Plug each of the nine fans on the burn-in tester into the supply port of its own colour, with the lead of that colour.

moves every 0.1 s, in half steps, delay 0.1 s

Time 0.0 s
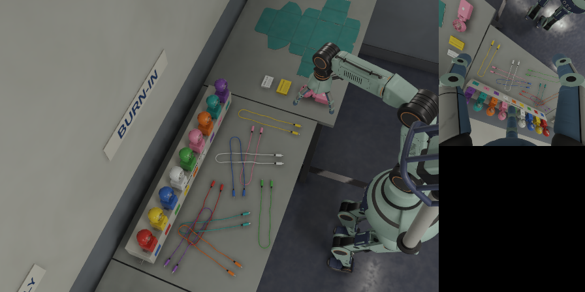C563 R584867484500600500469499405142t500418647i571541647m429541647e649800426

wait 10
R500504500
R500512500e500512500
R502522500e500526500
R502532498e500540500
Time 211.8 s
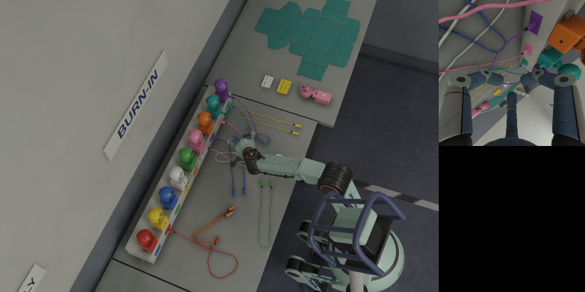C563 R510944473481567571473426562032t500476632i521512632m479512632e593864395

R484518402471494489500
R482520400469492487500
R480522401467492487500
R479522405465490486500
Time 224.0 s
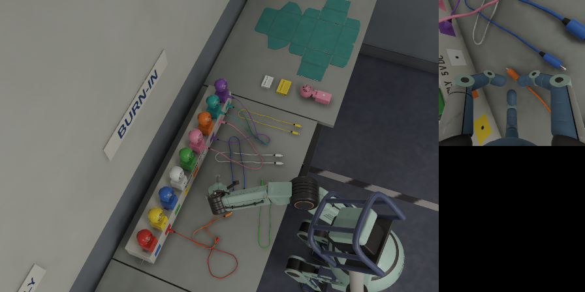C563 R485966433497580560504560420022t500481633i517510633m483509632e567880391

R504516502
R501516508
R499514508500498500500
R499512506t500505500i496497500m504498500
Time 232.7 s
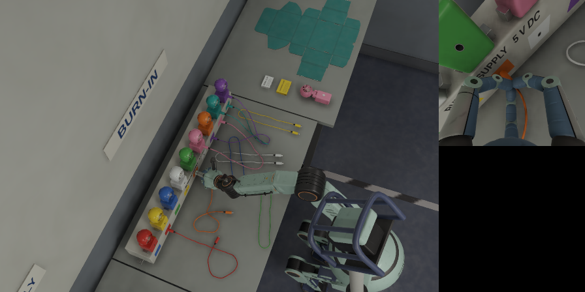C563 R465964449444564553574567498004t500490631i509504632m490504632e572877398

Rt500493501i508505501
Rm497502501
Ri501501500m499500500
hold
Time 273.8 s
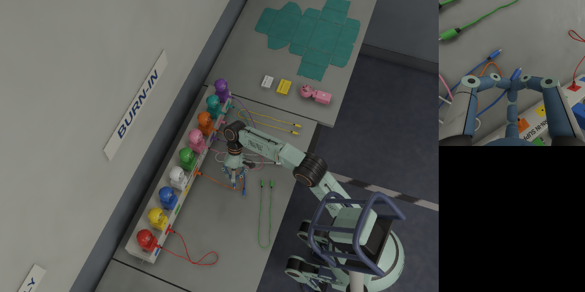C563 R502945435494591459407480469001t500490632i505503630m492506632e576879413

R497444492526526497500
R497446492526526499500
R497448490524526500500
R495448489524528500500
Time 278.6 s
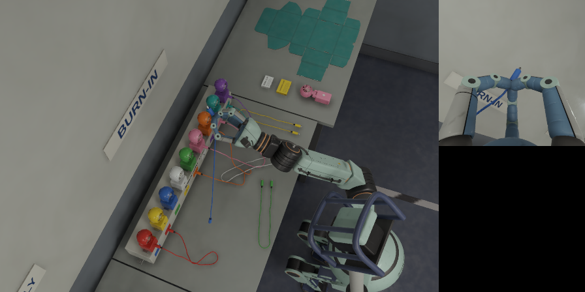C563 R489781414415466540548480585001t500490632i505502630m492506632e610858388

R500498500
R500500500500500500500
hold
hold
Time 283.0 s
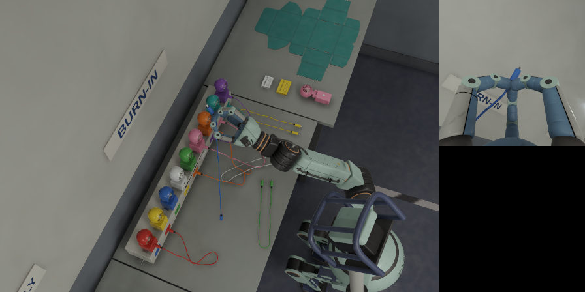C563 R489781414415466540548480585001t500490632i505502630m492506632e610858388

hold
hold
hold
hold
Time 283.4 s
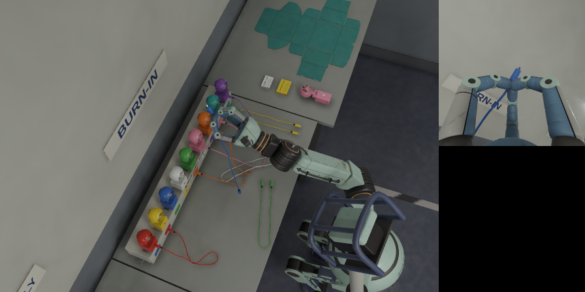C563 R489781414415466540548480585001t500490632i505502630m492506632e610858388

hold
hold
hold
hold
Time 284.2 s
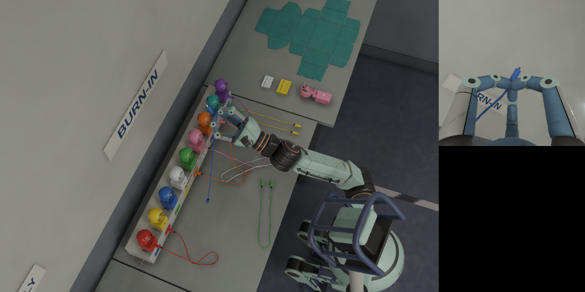C563 R489781414415466540548480585001t500490632i505502630m492506632e610858388

hold
hold
hold
hold
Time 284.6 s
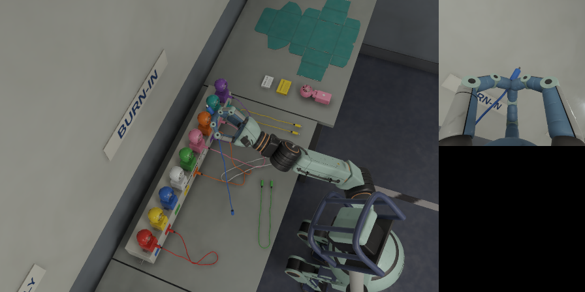C563 R489781414415466540548480585001t500490632i505502630m492506632e610858388

hold
hold
hold
hold
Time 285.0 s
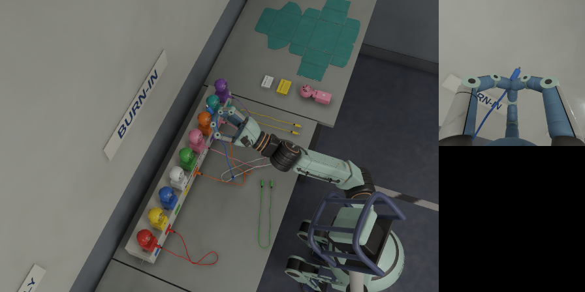C563 R489781414415466540548480585001t500490632i505502630m492506632e610858388

hold
hold
hold
hold
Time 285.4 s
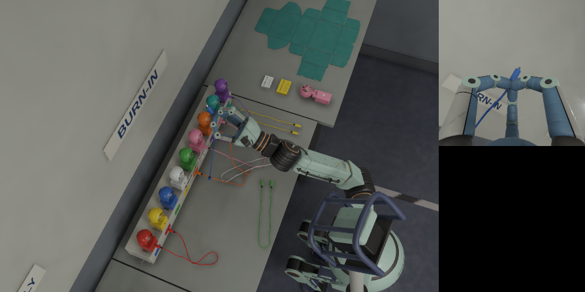C563 R489781414415466540548480585001t500490632i505502630m492506632e610858388

hold
hold
hold
hold
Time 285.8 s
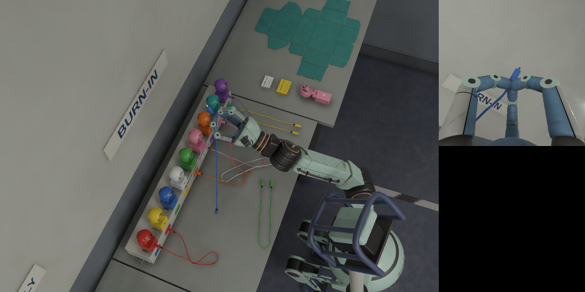C563 R489781414415466540548480585001t500490632i505502630m492506632e610858388

hold
hold
hold
hold
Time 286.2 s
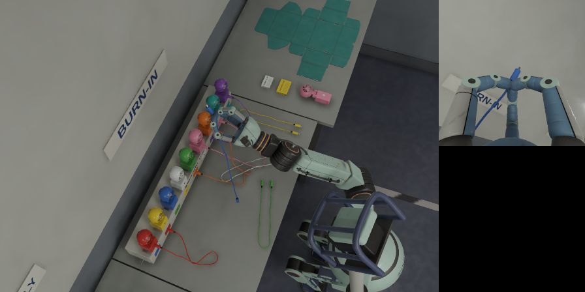C563 R489781414415466540548480585001t500490632i505502630m492506632e610858388

hold
hold
hold
hold
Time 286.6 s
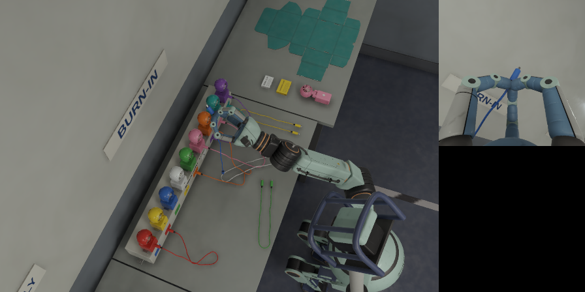C563 R489781414415466540548480585001t500490632i505502630m492506632e610858388

hold
R497528494497498486500
R495556487495496469500
R497562486495492465500
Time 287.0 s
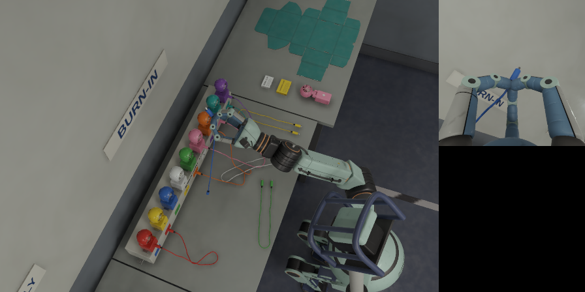C563 R488787413411476539544476586001t500490632i505502630m492506632e612858388

R497556486498490464500
R495552487502488464500
R493550487503486466500
R497546490505484466500
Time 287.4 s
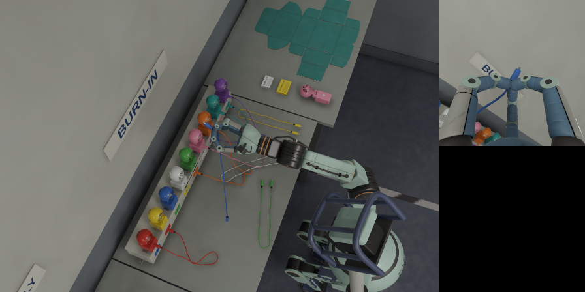C563 R487801410405501530528465589001t500490632i505502630m492506632e613857388

R497546488509482469500
R495548487511478471500
R495550487511478471500
R495554487511476473500
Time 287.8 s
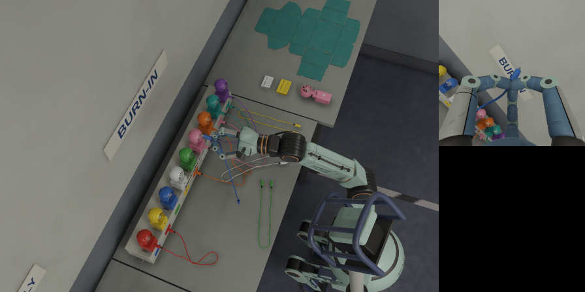C563 R486812407403520516505454589001t500490632i505502630m492506632e611858388

R493562485511476475500
R496576483500486478500
R496592481490498479500
R494596477484504480500t500508495i492496494m511492491
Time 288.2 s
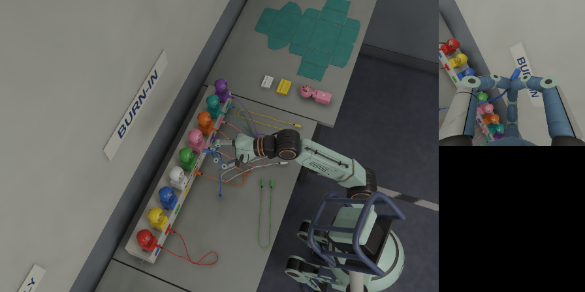C563 R485830403407536508491456589001t500490632i505502630m492506632e614857388

R489598473484506482500t500509494i490495493m512492490
R485596468485506484500
R484594464485506484500t500507496i494497496m509494493
R482594460485506486500
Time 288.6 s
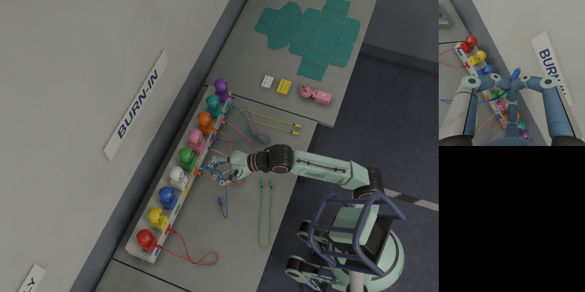C563 R482852396412547507491468594001t500490632i505503631m492506633e617857388

R480592460485506488500t500507495i493496495m510493492
R478590458487506489500m509493493
R476588457489506491500
R474590455489506491500
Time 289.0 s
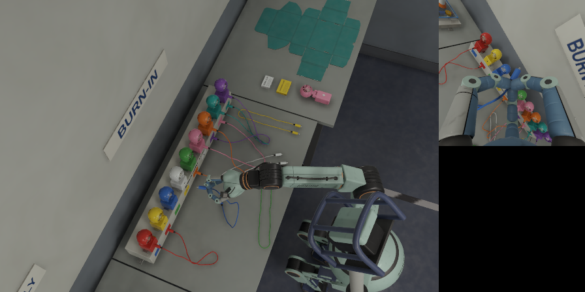C563 R477872386416554507493477597001t500491633i505503631m492506633e615857389

R472588455491506491500
R470588455491506493500
R468588455491506493500
R468586455492504495500
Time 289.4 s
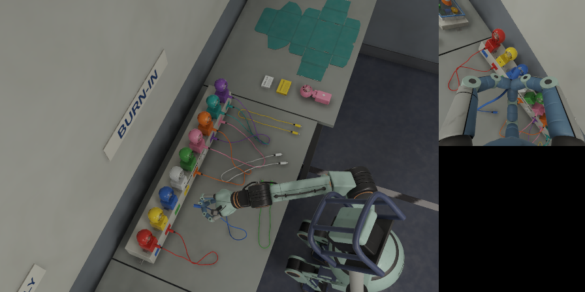C563 R472889378419559507497483599000t500491633i505503631m492506633e608858388

R466588454492504495500
R466586456492504495500
R462586456492504495500
R460588458492504497500
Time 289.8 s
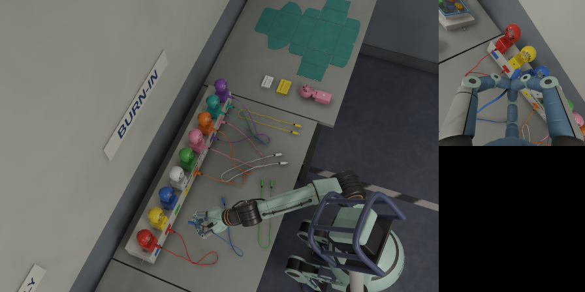C563 R463910367422562506500490599000t500491633i505503631m492506633e598861385

R458588460492504497500
R457586464492504497500
R457586467492506497500
R455588469492506497500
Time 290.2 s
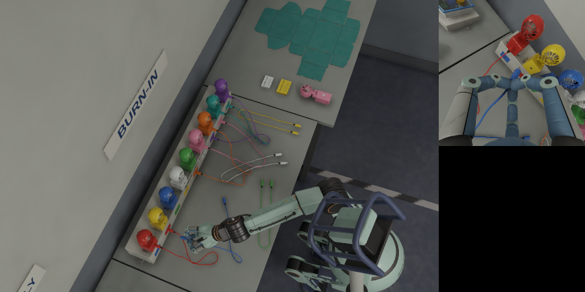C563 R454930359424565506504495600000t500491633i505503631m492506633e584867381

R452588473494504497500
R450588479494504497500
R447588485496504498500m510493492
R446586493500502498500t500508494i491495493m511492491
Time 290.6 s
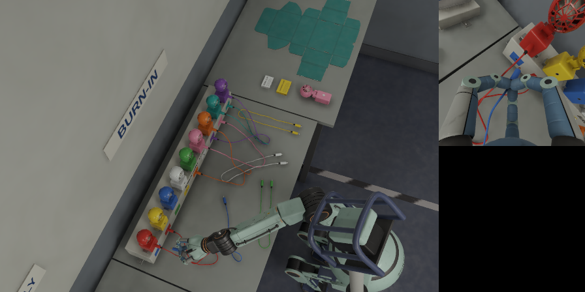C563 R443949354426567506507498600000t500491633i505503631m492506633e570876376

R444586498502502496500t500508495i493496494m510493492
R451572505500504498500t500508494i491495493m511492490
R461558508500504498500t500509493i490495492m512492489
R477532508t500508494i491495493m511492490
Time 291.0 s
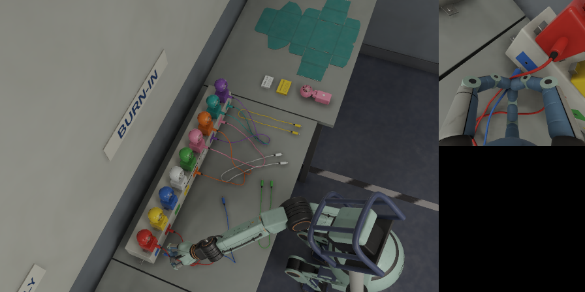C563 R433964355428568508509497600000t500491632i505503631m492506633e558888373

Rt500508495i492496494m510493492
Rt500507496i493496495
hold
Rt500507495
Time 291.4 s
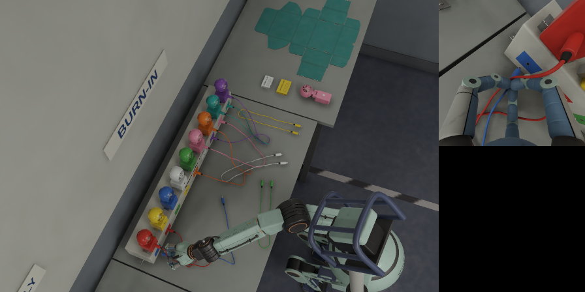C563 R433964356427568508509497600000t500491633i505503631m492506633e557890372

hold
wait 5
R498496502510504505500
R498492502519508512500
R498490502523510514500
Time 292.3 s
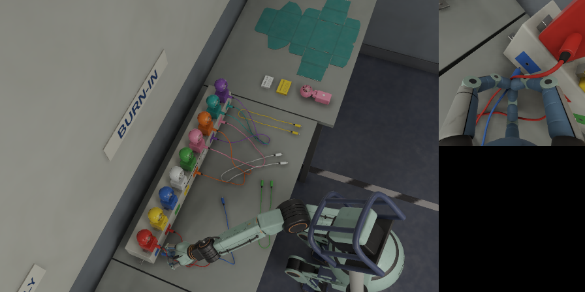C563 R433963356425565515512491599000t500491633i505503631m492506633e557890371

R496488502521508514500
R494496503513504509500
R493504505
R493506505
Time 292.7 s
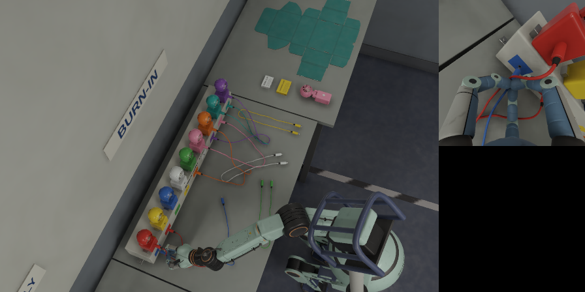C563 R432962357422558523516482597000t500491633i505503631m492506633e556891369

R494506503
R494504503
R492502503
R489500505t500508495i492496494
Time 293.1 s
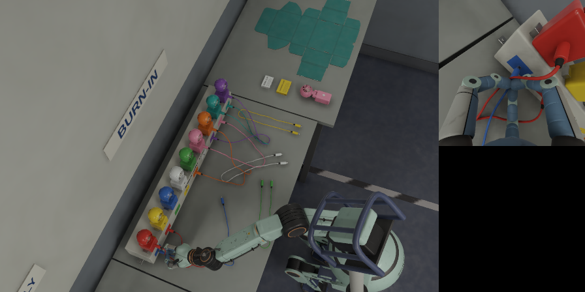C563 R431963358422558524516482597000t500491633i505503631m492506633e555892369

R485500505t500509494i491495493m511492491
R483500506i490494492m512491490
R483502510t500510493m513491489
R481502512500502500500i489494492
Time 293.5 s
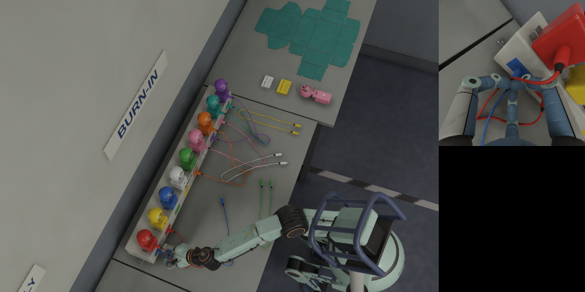C563 R429963358422558523516482597001t500490633i505502631m492505633e554893369

R479502512
hold
hold
R491500507
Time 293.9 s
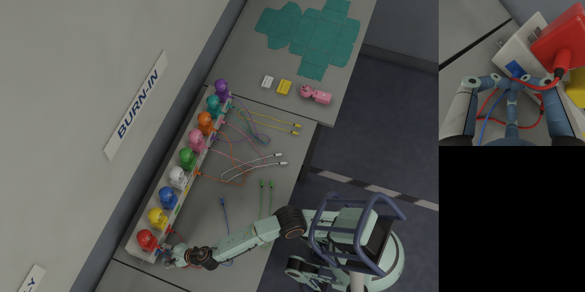C563 R428963358422558524517482597001t500490633i504502631m491505633e554895369

R498500504
R502500502
R504500500
hold
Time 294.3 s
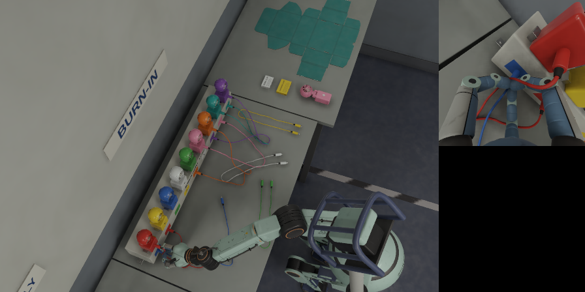C563 R428963359422558524517482597001t500490633i504502631m491505634e554894369

R500500502t500508495i493496495m511493492
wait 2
Rt500506495i495497495m509494492
Rt500500497i502501498m502498495
Rt500493499i510506501m494503498
Rt500490500i512507502m492504500
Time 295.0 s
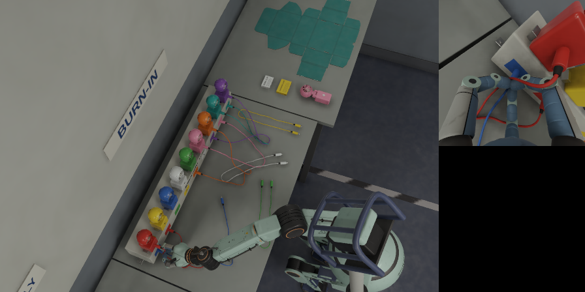C563 R428963359422558524517482597002t500490632i505503630m492505632e554894369

Rt500490501m490505501
Rt500492501m495503501
hold
hold
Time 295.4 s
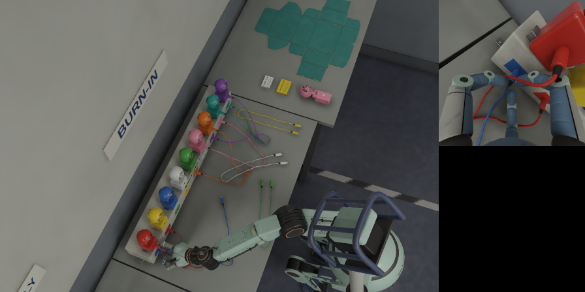C563 R428963359422558524517482597023t500479632i516509633m483510633e554894369

hold
hold
R510496497t500500501
R525488490t500501501
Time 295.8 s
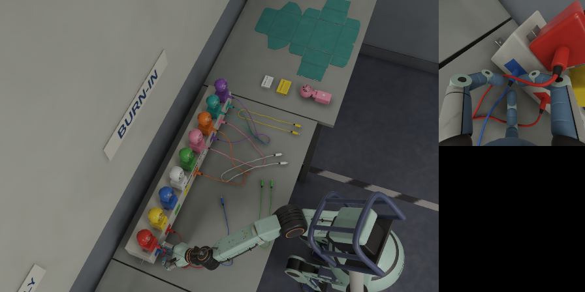C563 R429963359422558524517482597025t500478633i517510633m483510633e555893369

R544474482500498500500t500502500
R561466474500496498500
R569458471500496496500t500502500
R570454469t500501500
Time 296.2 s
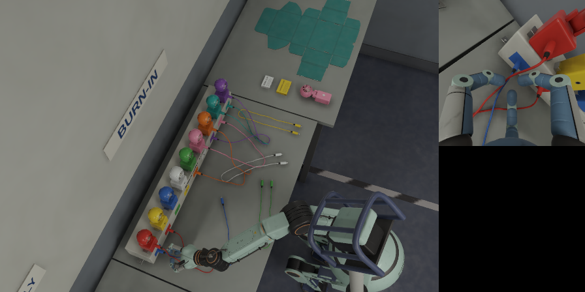C563 R443954353422559522514482597023t500480633i517510633m483510633e564883370

R559452472
R542456480500504502500
R523470488
R509486493
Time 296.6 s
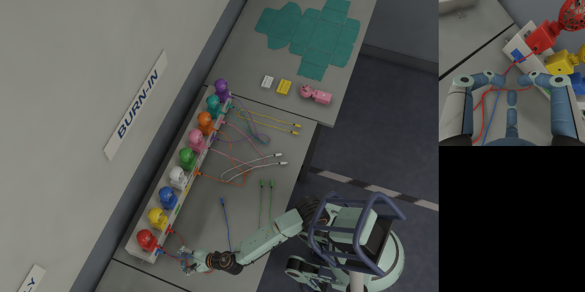C563 R451946349422558523516482597023t500480633i517510633m483510633e572876370

R500498498500502500500
hold
R500500500
R507496509498504498500
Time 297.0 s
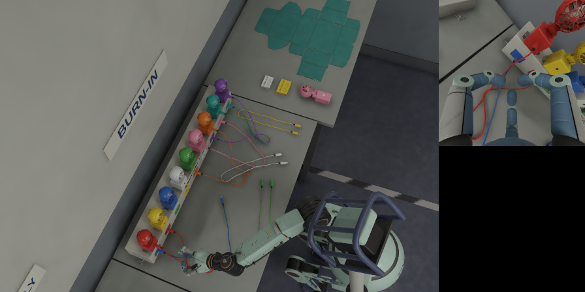C563 R451946349422558524517482597023t500480633i517510633m483510633e572876370

R515492526496510496500
R527492547497516494500
R539500568497520492500
R548508581497524488500
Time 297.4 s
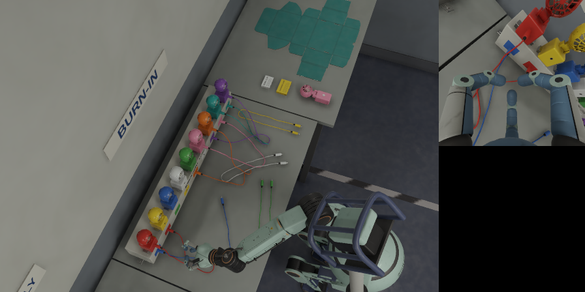C563 R458946361429562532528484595023t500480633i517510633m483510633e575873373

R550514585497524486500
R551516588497524486500
R552518586499526486500
R552520586499526486500
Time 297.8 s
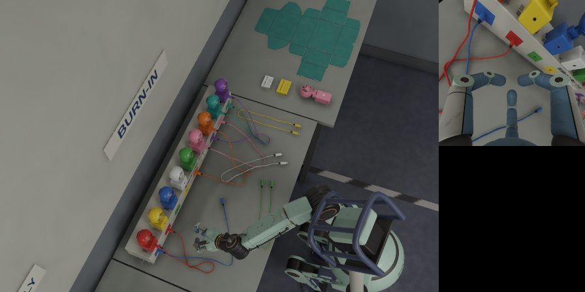C563 R468949378440569542541482589023t500480633i517510633m483510633e580869378

R550522585499526486500
R549526587500528484500
R550528585498528484500
R548532581497528486500
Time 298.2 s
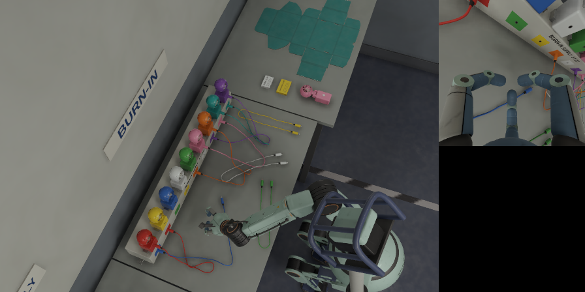C563 R481955399460576551558477579023t500480633i517510633m483510633e582868383

R548538581498528484500
R539542568500524484500
R529546553499520486500
R519536534501512490500
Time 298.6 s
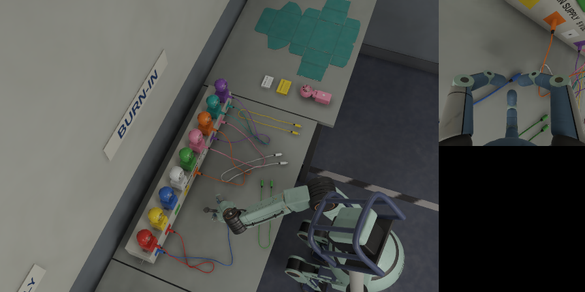C563 R489965413477580556567471569023t500480633i517510633m483510633e579870385

R507518515501504494500
hold
R500500500
hold
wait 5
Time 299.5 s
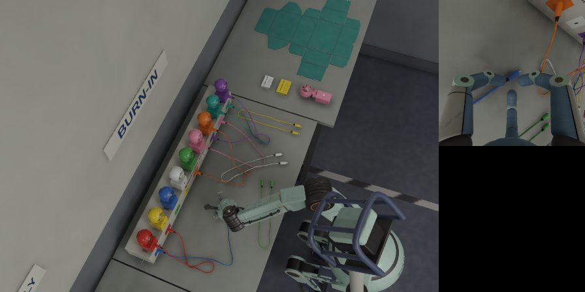C563 R490966414479580556567470568023t500480633i517510633m483510633e578871386

R500510504500496500500
R499520508500494500500
R499522510500494500500
R499520508t500505500i495497500m504497500
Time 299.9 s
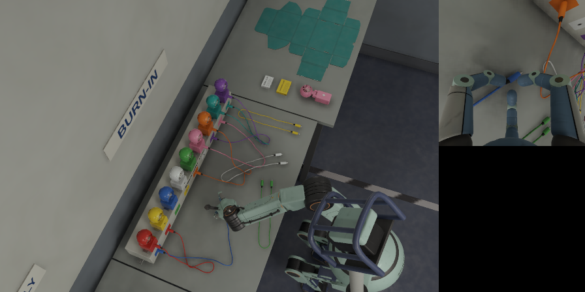C563 R489969415477580556565470570023t500480633i517510633m483510633e577871386

R500516504
R500512502t500505500m504497500
Rt500505500i495497500m505498500
Rt500504500i495497500m505498500
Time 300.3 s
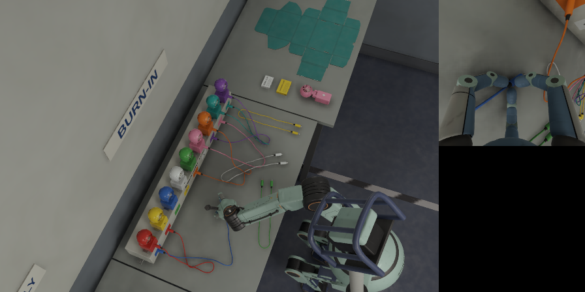C563 R489971416476580556564470570010t500487633i511506633m488507633e576872387

Rt500504500i495497500m505498500
R500502500t500505500i499500500m505497500
Rt500501499i498499498m501499499
Rt500503496i494497495m505497495
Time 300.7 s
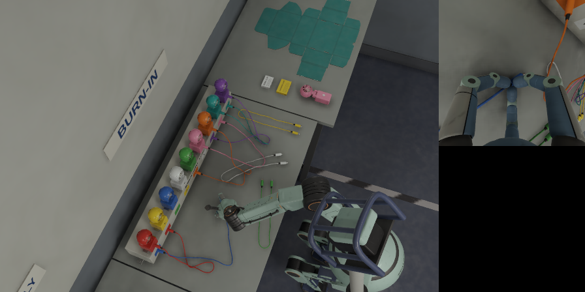C563 R490971416477580556564470570006t500489633i510505633m491506633e576872387

R498500502t500504497i493496496m506496496
Rt500505497i493496497m506496496
R500494500
R500488500t500505497i496498498m507496495
